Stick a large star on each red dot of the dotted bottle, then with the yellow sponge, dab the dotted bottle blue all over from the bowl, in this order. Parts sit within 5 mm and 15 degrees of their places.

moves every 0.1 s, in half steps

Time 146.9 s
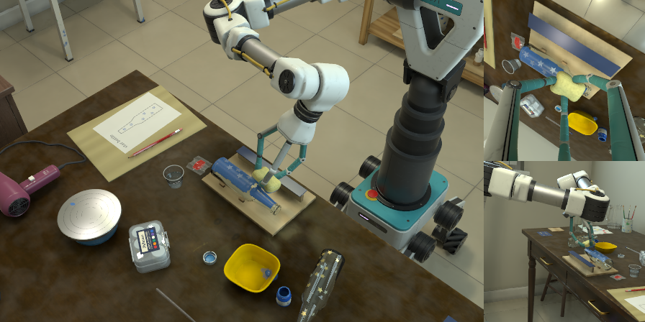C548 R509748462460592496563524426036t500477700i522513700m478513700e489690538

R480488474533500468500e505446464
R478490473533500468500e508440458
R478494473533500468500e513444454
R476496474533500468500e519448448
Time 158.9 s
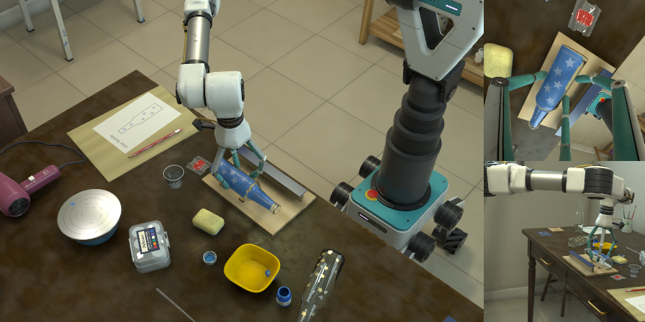C548 R493760474509599510570487570057t500455699i525517698m476518699e483669554

R496494491531500469500
R497494490531500469500
R496496491532500471500i497492499
R498500492528500475500
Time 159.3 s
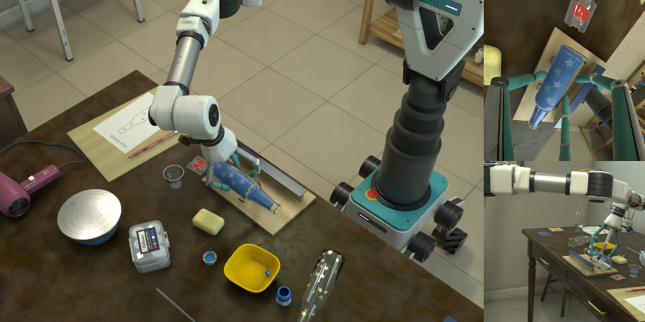C548 R493760473528592528565460565058t500455700i525517698m475517699e487674540

R500504496520500481500
R502506499512500487500
hold
Rt500515498i498492499m506488498
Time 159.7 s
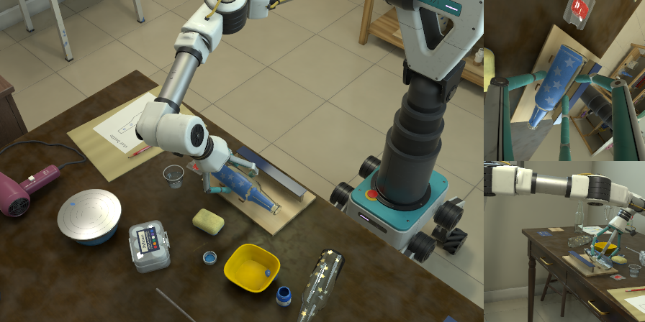C548 R493760473537586536561448560058t500454700i526516698m475517699e489677532

R504502503
hold
hold
Rt500508499i499496500m503494499
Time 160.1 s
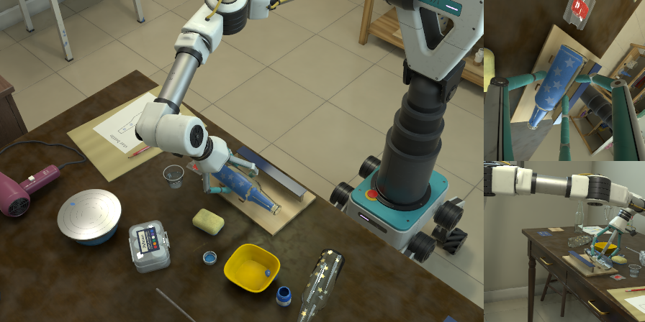C548 R493760473537586536561448560058t500454699i526516698m475517699e490678531

Rt500499500i500499500m500499500
Ri501500500m499500500
Rt500499500i502501500m499501500
Rt500498500i503501500m498501500
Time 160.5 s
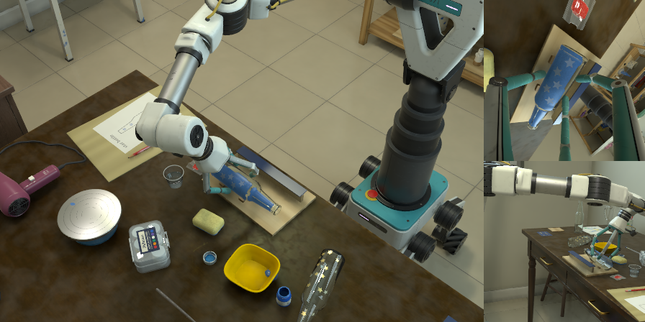C548 R493760473537586536561448560061t500452699i526518698m474518699e490678531

Rt500498500i503501500m497501500
Rt500492500i514506501m487506500
Rt500491500i517508501m481508500
Rt500494500m485507500
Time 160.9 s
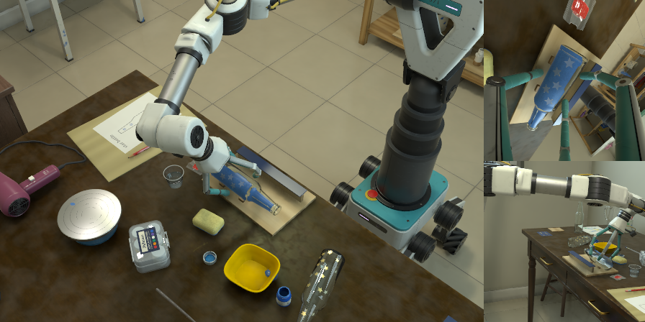C548 R493760473537586536561448560083t500446699i539523699m462523699e489678532

Rt500498500m493503500
Rt500498500
hold
R504498503497500504500
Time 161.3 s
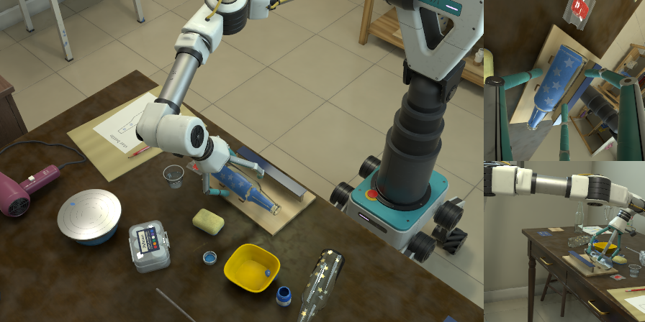C548 R493760473537586536561448560093t500445699i545526699m455526699e489678532

R504496504491500509500
R505494506484500517500
R505492511476500523500
R507492510473500527500t500502500
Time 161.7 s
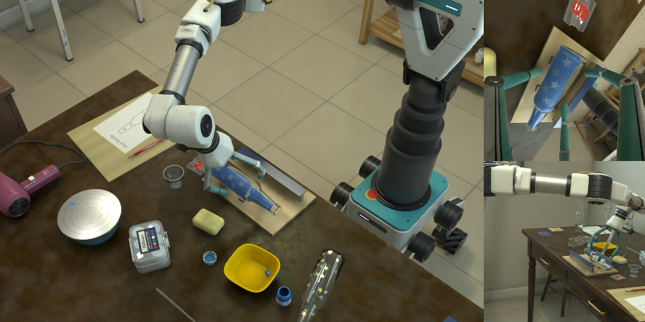C548 R493760474529591529565459564094t500443699i545526699m455526699e487674539

R510494511470500529500t500504500
R511496508470500529500t500505500
R511498508470500529500t500503500
R511500508470500529500e490478570
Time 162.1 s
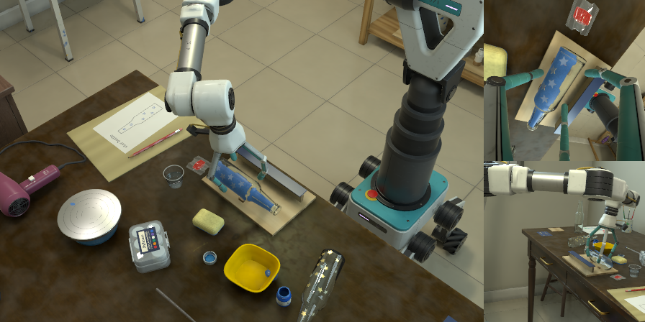C548 R493761474512599512570483570091t500448699i545526699m455526699e484670553

R511500508470500529500
R511502508470500529500
R511502508471500528500
R511502508471500528500
